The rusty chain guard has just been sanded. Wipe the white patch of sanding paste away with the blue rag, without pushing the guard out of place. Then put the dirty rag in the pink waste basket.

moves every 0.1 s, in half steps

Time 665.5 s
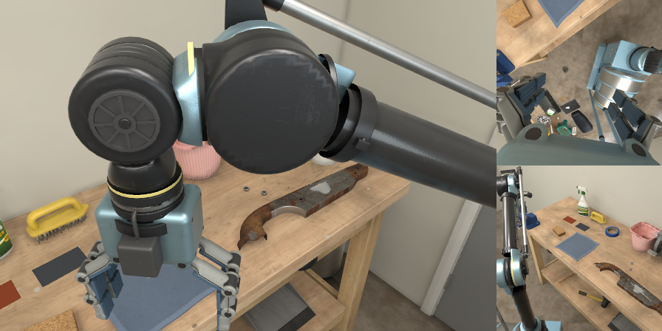C534 R480598316499600500600501490120

R500500497500500500460
R495508509500496500460
R488520527500492500460
R480536549500486500461
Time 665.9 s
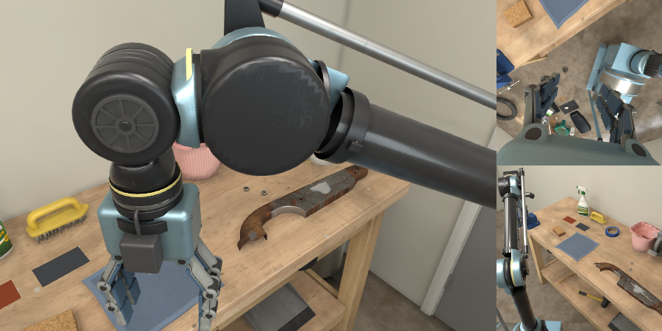C534 R478600320499600500600501494070

R472548566500480500500
R467558581500478500500
R466560585501476499500
R467560586501476499500
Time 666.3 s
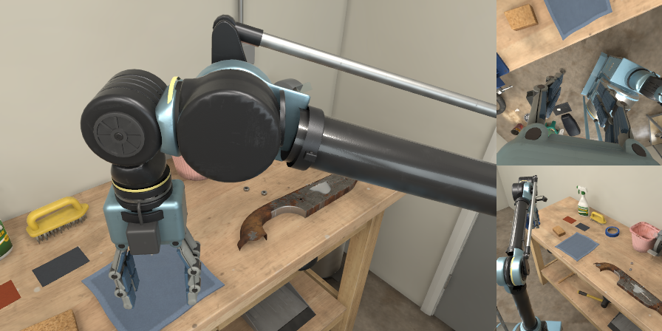C534 R471612337499600499599501510070

R466560585503476500500
R466562588501476501500
R464562587501474501500
R464562587500474500500
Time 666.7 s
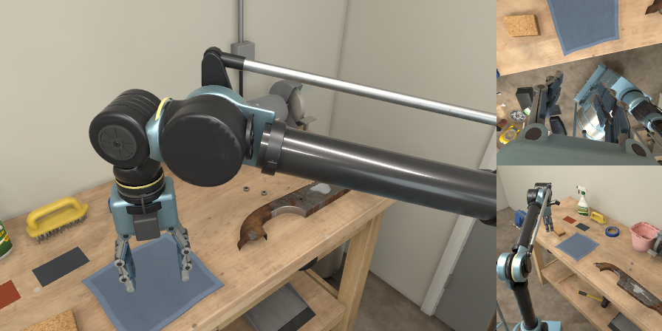C534 R465625355499600499596501528070

R464560584501476499500
R464560587503476500500
R466560585503476500500
R466562585501476501500
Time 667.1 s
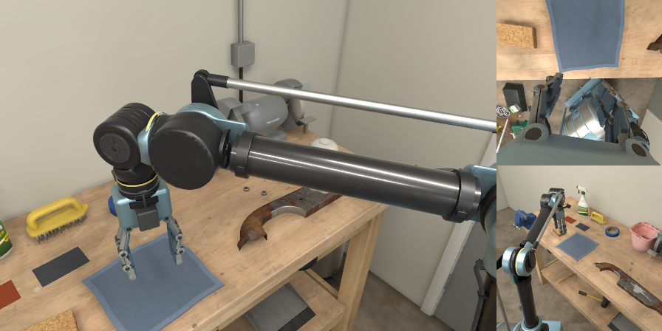C534 R457638373500600499590500544070

R464562587501476501500
R466558585501476501500
R467556581501478499500
R473548565501482499500
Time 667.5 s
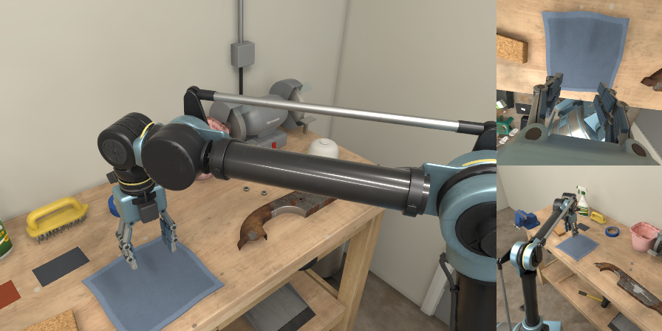C534 R451650391500600499582500558069

R480534549503486500500
R488518527501492501500
hold
R499500499
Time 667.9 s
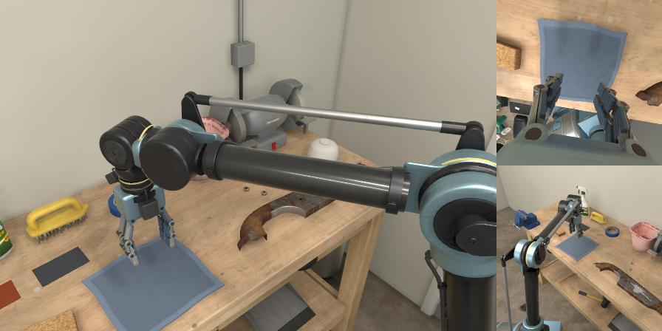C534 R449654396500600500578501562070

hold
hold
hold
hold
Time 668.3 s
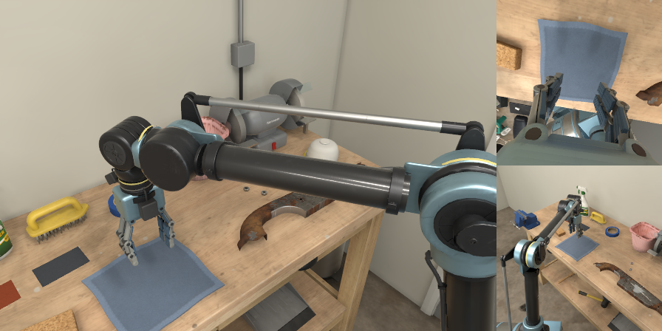C534 R448654396500600500579500562070

R500496494
hold
hold
hold
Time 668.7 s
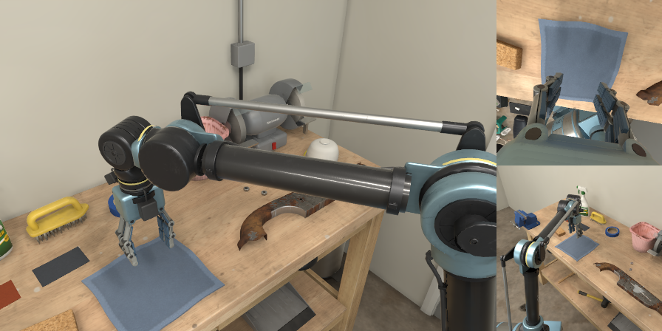C534 R448654396500600500579500562070

R494516503
R488536510
R481560521
R477572525
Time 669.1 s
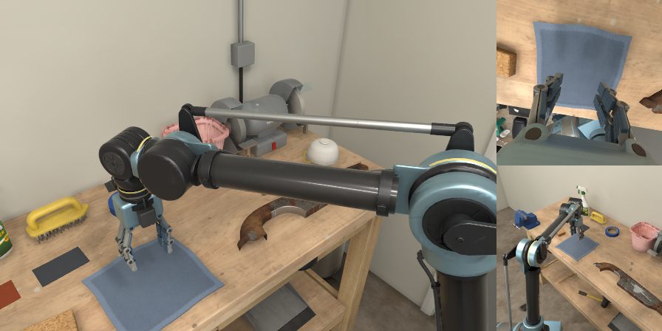C534 R446663399500600500579500562069

R478582524
R481580518
R491568510
R496552504
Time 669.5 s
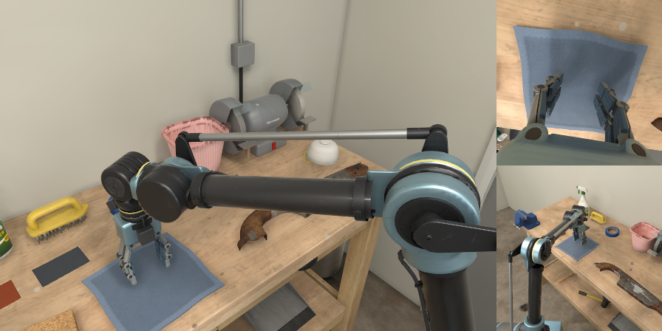C534 R443678402500600500579500562070

R501536499
R500526497
R500514497
hold
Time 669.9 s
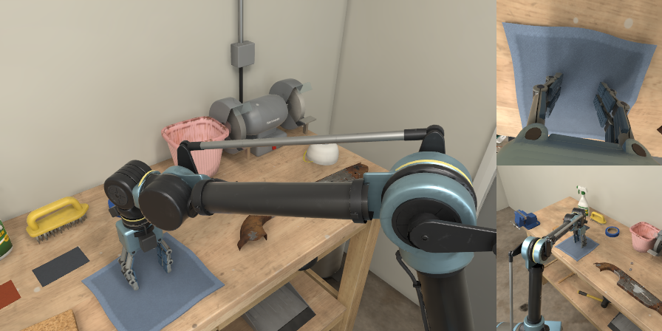C534 R443682403499600500579500562070

hold
R500506497500498500490
R500502497500498500490
R498502496500500497490
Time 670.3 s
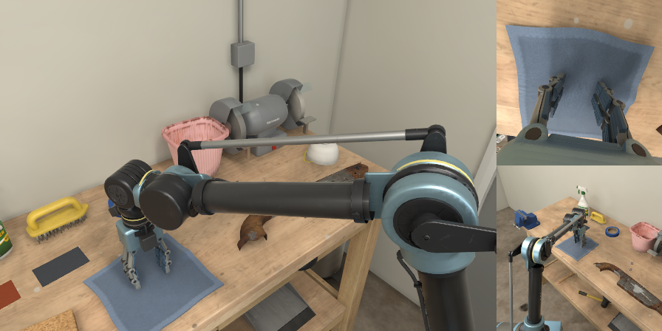C534 R443682402499600500578500563060

R497506497500500497490
R499506499500500500490
R500508500500500500490
R500508500500500500490
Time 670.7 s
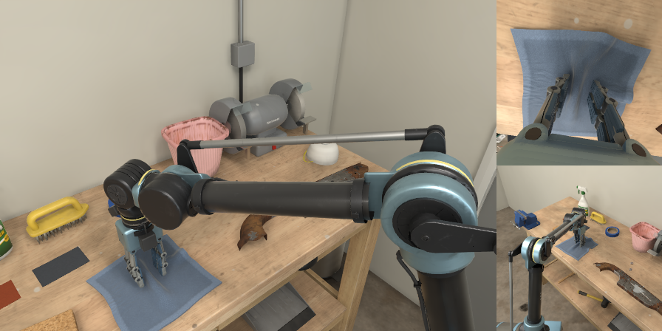C534 R443681402500600500578500562042

R499508499500500500490
R499508499500500500490
R499508499500500500490
R499508499500500500490
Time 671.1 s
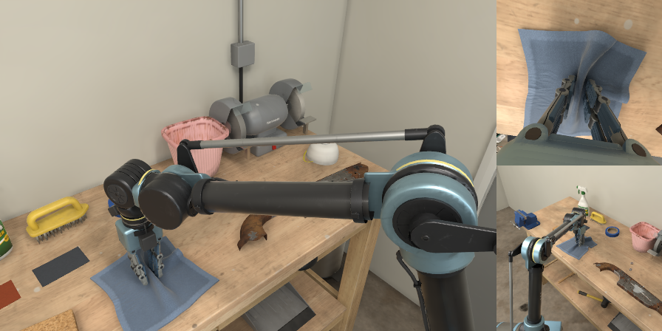C534 R443681403499600500578501563022

R500508497501500499490
R500508497500500497490
R500506497499500499493
R499506499500500500494
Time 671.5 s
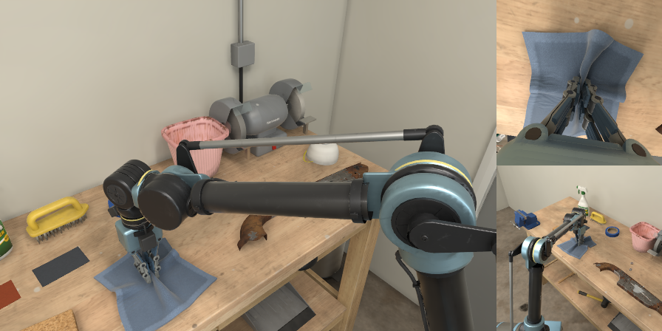C534 R443682402500600500578500563006

hold
hold
R499480499
R499452499
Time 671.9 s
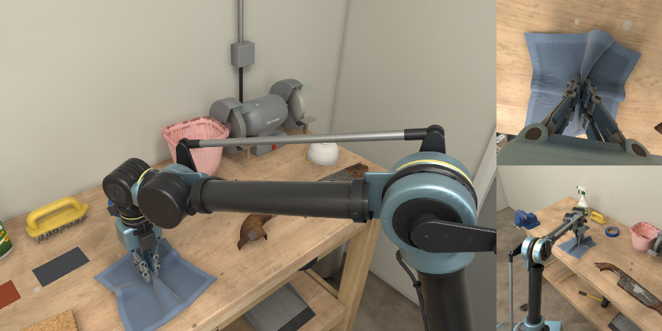C534 R443679403500600500578500563006

R500416497
R500394497
R504382498
R510382504
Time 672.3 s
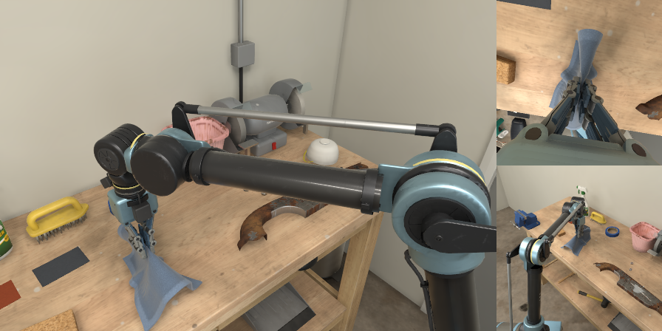C534 R443658403500600500578500563006

R523384513
R539392525
R561412540
R577434552
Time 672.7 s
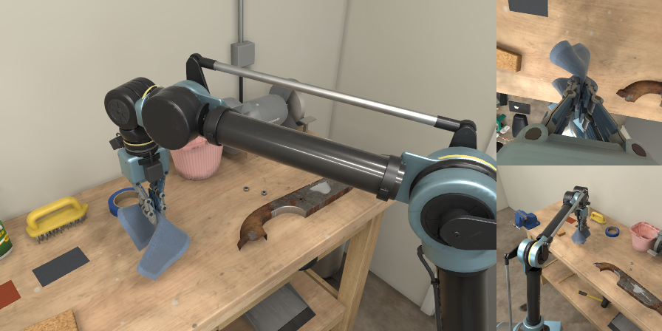C534 R452639409500600500578500563006

R589458560
R595476562
R598490565
R598496565
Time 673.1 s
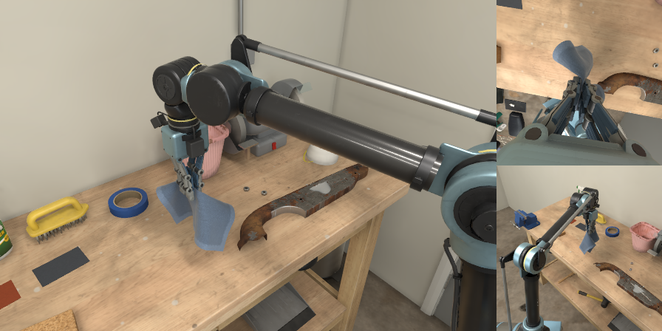C534 R472634423499600500578500563006

R598498565
R598498565
R599500566
R598498565
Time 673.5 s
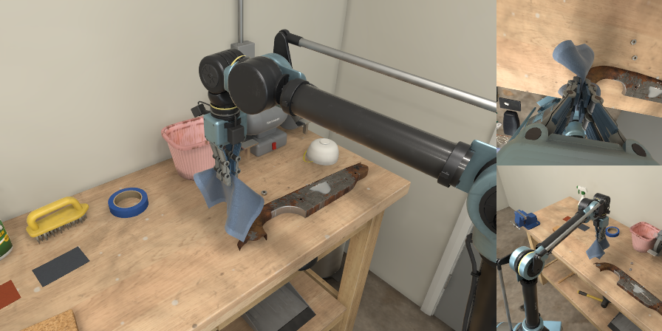C534 R492635437499600500578500563006

R598498565500500500500
R598498565
R598500568
R596498566
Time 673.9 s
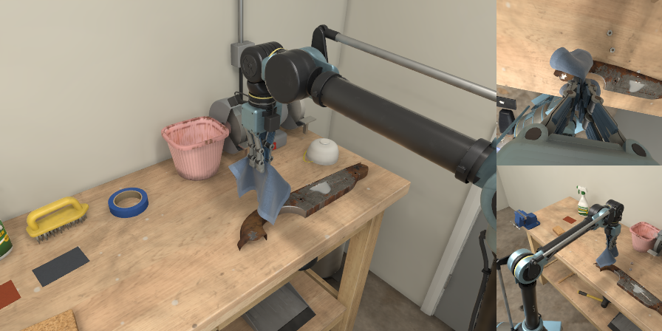C534 R512635451499600500578501563006

R593498564
R588498558
R570498548
R550498532
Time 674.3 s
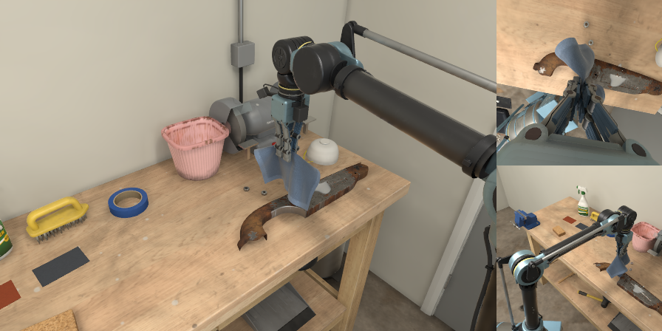C534 R528634462499600500578501563006

R525498514
hold
hold
R499498499
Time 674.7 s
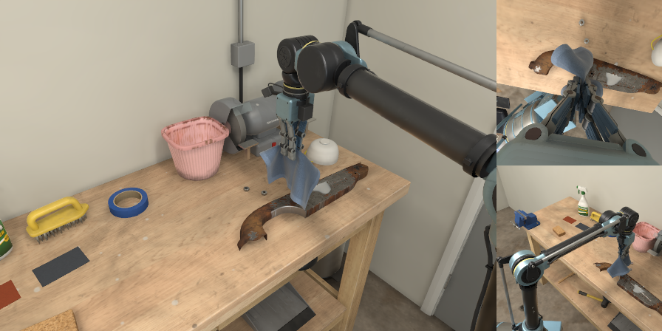C534 R530635464499600500578500563006

hold
hold
hold
R499498499
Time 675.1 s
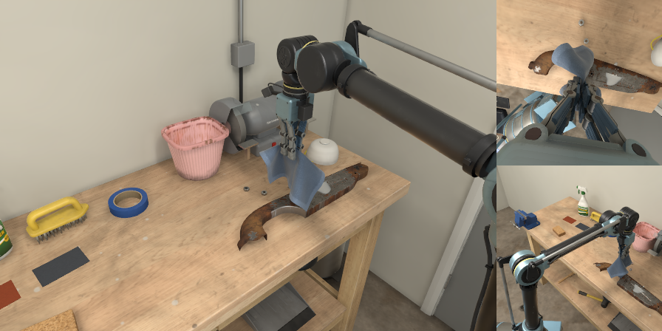C534 R530635464500600500578500563006

hold
hold
hold
hold
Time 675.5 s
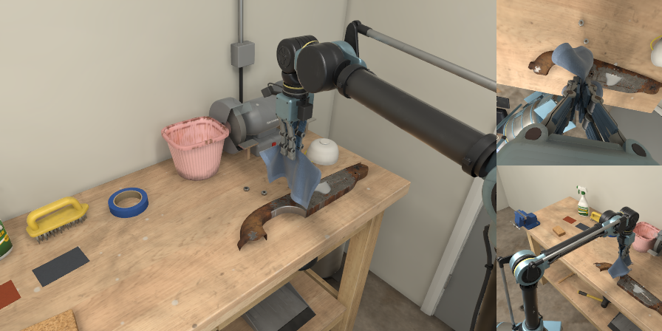C534 R530635464500600500578500563006

hold
hold
hold
hold
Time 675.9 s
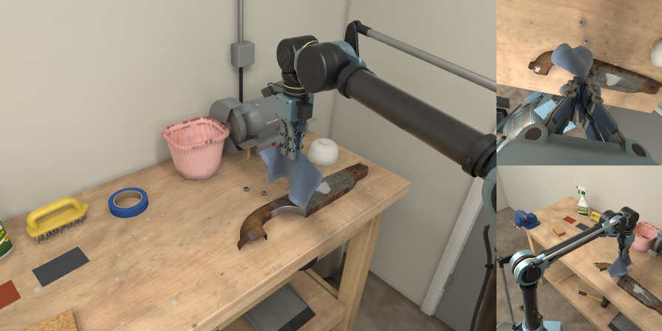C534 R530635464500600500578500563006

hold
hold
hold
hold
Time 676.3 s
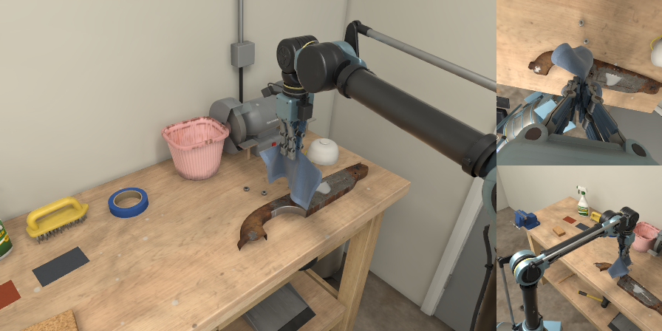C534 R530635464500600500578500563006

hold
hold
hold
hold
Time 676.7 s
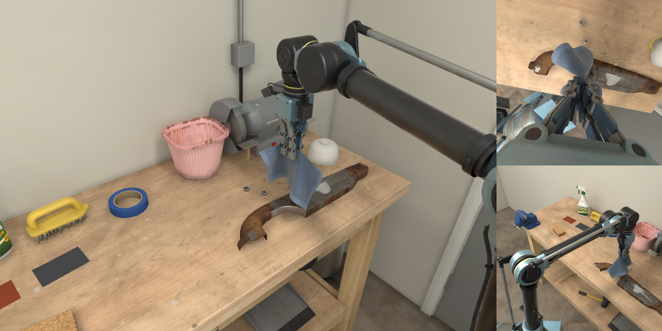C534 R530635464500600500578500563006

hold
hold
hold
hold
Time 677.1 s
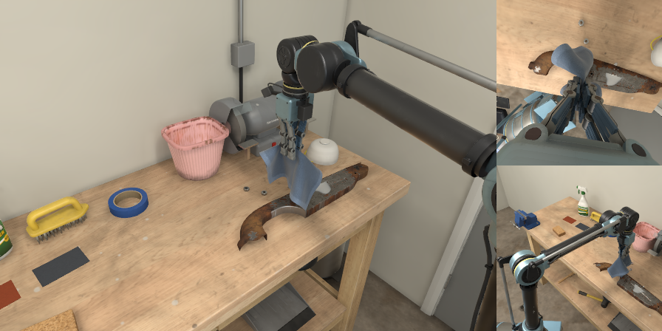C534 R530635464500600500578500563006

hold
hold
hold
R509516502
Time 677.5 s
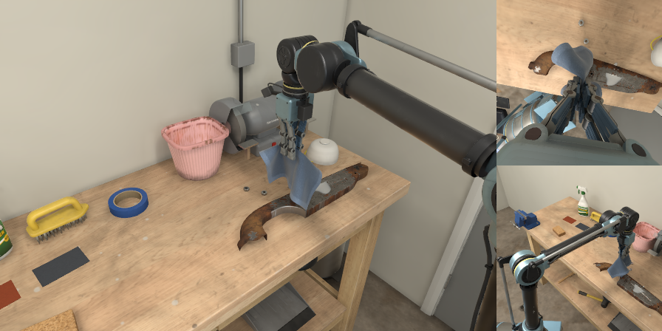C534 R530635464500600500578500563006

R520536508
R532558516
R538570518
R542578522
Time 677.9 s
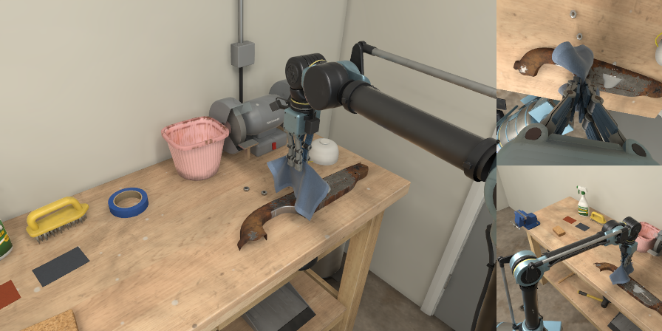C534 R537648468499600500578500563006

R542578519
R543578521
R542578519
R539574519
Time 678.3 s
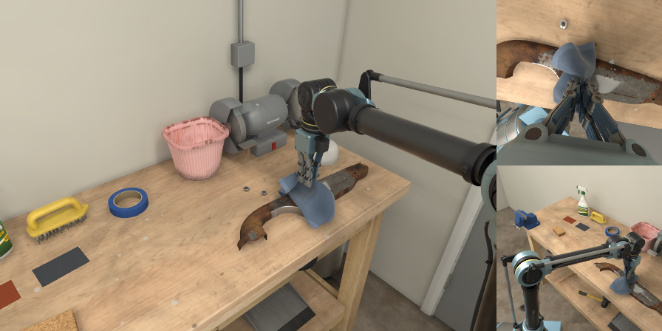C534 R546665472499600500578500563006

R530566517
R520552510
R510536504
R503516500
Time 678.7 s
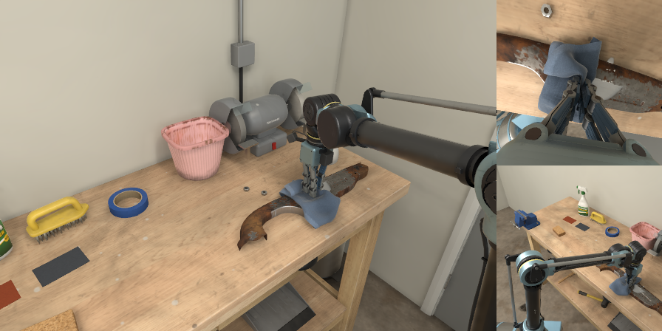C534 R549674475499600500578500563006

hold
hold
hold
R515502511
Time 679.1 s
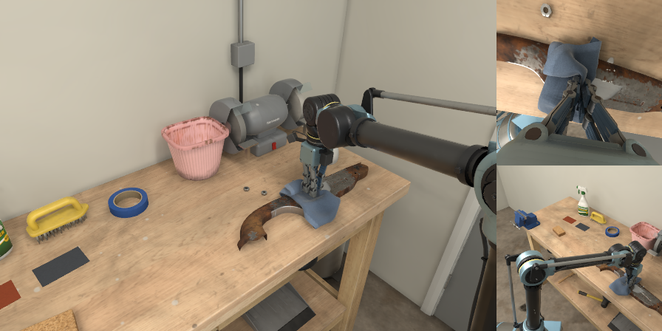C534 R550674475500600500578500563006

R532498524
R545500536
R551500542
R556500543
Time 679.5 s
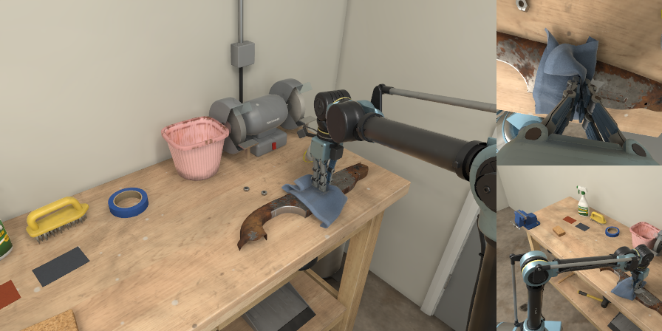C534 R559674482499600500578501563006

R557500544
R557500544
R552500544
R523500537
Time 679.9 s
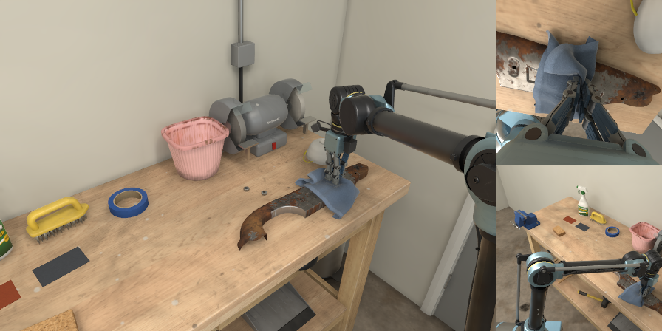C534 R570674491499600500578501563006

R491500527
R465500500
R449500473
R440498456
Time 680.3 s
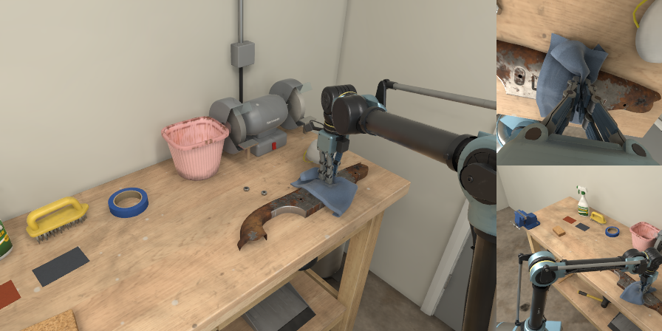C534 R563674490500600500578500563006

R440498453
R441498452
R441498454499500499500
R443500467491500495500
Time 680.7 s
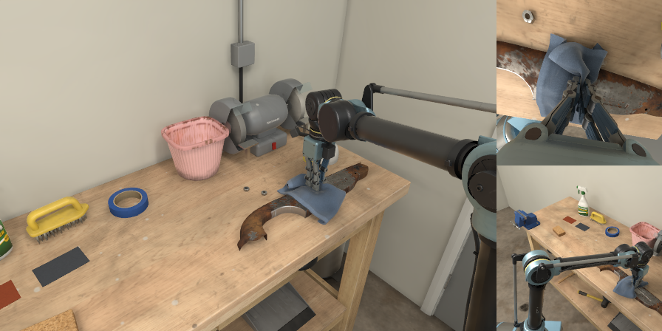C534 R551674482501600500578499563006

R445500483485500489500
R456504506478500485500
R470506524474502481500
R493508537478502483500
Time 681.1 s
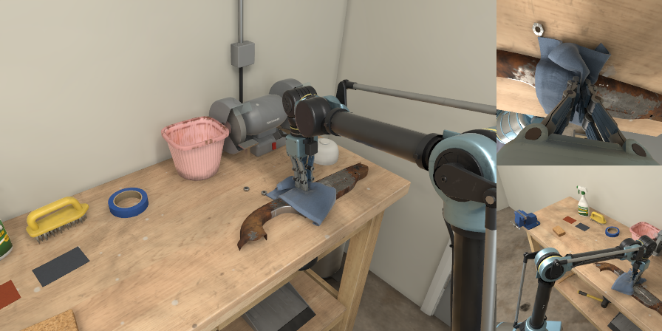C534 R544675484512598484578500562006

R517506540485500489500
R537502539493500496500
R546502539497500497500
R550500535
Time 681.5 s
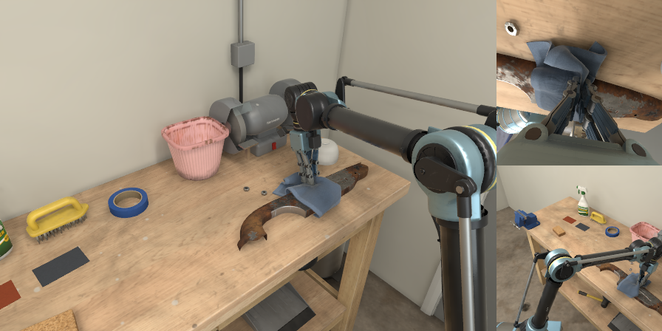C534 R551676492516597479578500562006

R551500536
R551498536
R547500538
R521506533493500493500
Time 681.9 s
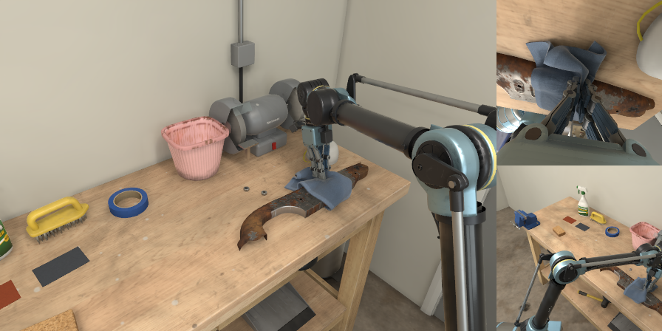C534 R561676499516596479578500562006

R490512526484500485500
R464512507485498487500
R454506482493498493500
R450500465
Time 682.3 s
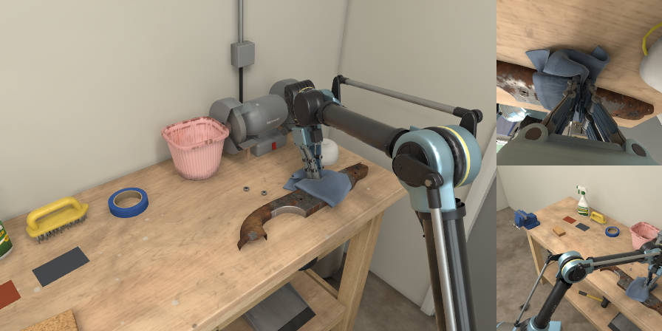C534 R554678500523593471578500563006

R449500464
R450496463
R452492461503502503500
R455486454506502505500
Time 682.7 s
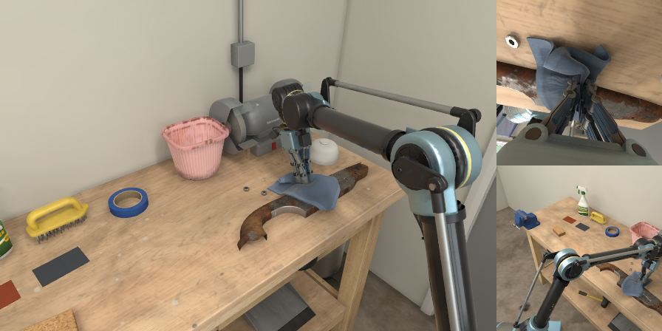C534 R545677493522593472578500562006

R460482449512500508500
R468482449513500509500
R477486457512500511500
R486492474
